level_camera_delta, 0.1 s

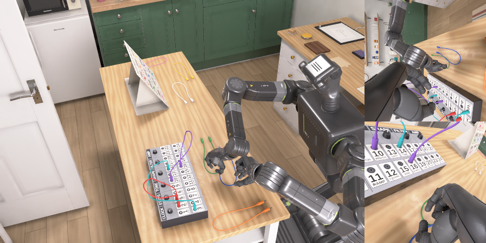R 68 1158 1072, -5 100 -4, -65 0 76, 8, tips 17 31 107, 18 63 107, 6 43 75, -10 40 66, -21 39 60. L 134 942 827, -61 76 22, -34 0 -94, 24, tips 15 -27 124, 24 -66 125, 6 -66 125, -10 -41 66, -22 -39 60. Base. Camera 1213, -4 63 78, 100 6 0

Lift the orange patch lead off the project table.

R500500500500500500501t500500500i500500500m500500500r500500500l500500500 L500500500500500500501t500500500i500500500m500500500r500500500l500500500 B500554475
